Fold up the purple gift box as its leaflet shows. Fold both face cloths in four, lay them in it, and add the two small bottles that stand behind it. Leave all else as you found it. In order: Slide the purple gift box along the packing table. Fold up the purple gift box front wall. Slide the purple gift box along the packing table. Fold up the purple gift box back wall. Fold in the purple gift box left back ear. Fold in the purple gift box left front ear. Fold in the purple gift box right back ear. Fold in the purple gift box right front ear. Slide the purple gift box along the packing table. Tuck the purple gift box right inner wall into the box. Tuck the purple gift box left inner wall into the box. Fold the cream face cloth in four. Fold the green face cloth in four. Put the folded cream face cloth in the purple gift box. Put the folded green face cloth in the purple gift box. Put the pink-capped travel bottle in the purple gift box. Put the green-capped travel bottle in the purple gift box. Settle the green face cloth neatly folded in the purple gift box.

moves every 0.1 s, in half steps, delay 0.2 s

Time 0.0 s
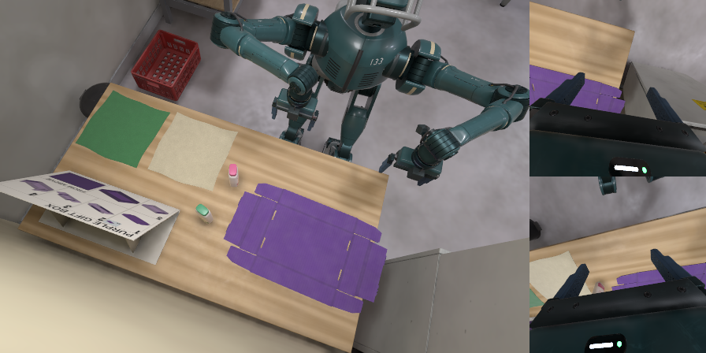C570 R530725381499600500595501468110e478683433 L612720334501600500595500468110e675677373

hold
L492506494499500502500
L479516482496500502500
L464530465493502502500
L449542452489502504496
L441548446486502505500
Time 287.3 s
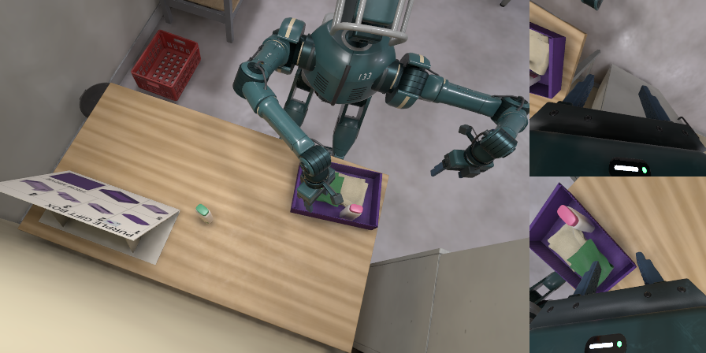C570 R546729316520596480430500429063e496683390 L654728340500600500600500495080e703706386

R425496503498538499500
R426496505498536499504
R426496505500536500500
R428498503500536500500
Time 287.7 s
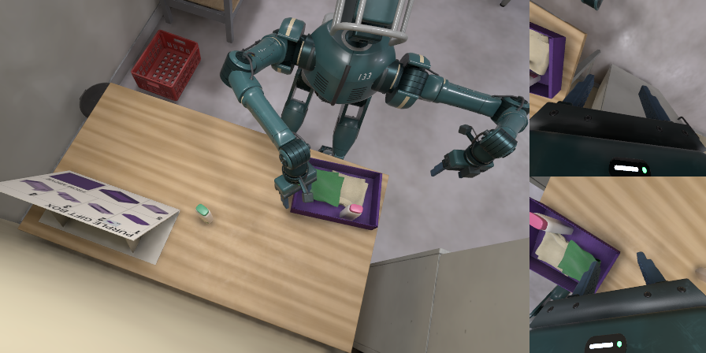C570 R530728317514596475413500450066e487681397 L654728340500600500600500495080e703706386

R427500500500536500500
R430502497500536500500
R431504495500536500500
R431504495500538500503e490494513
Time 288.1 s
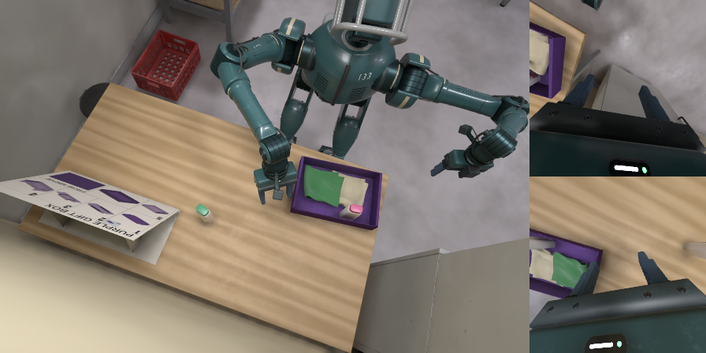C570 R512728318506596471402500478070e480680403 L654728340500600500600500495080e703706386

R431504495500538500500
R434504495500536500500
R431504495499536502500
R431504495499536502500
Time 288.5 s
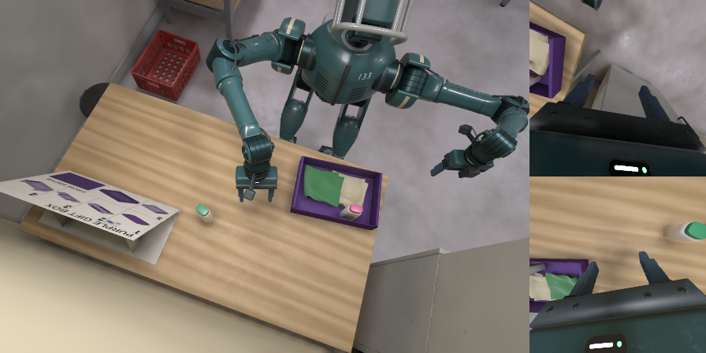C570 R500728317500596470400500502073e478679405 L654728340500600500600500495080e703706386

R431502495498536499500
R431504495498536499503
R431506498500536500500
R434506498499536502500
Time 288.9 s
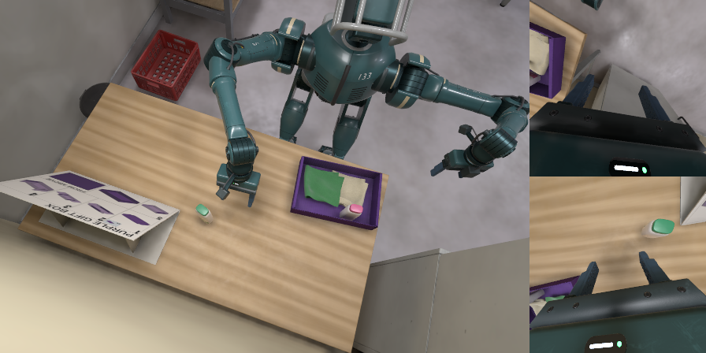C570 R483729316491595471405501532073e476681406 L654728340500600500600500495080e703706386

R437508497499534502500
R444510498500528500500
R457508500500522500500
R472506501500514500500
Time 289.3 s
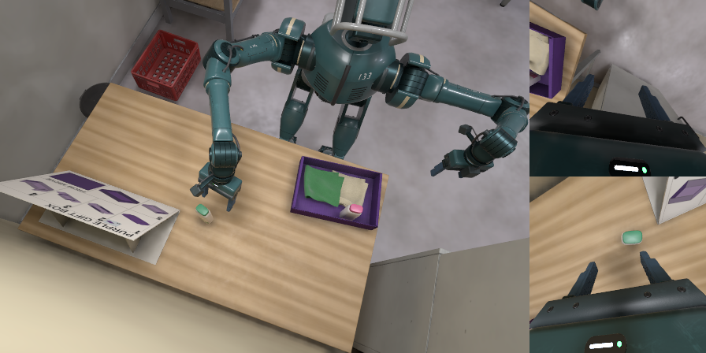C570 R471731315484595473415500552076e476682405 L654728340500600500600500495080e703706386

R484504501502508501500
hold
R500500500
hold
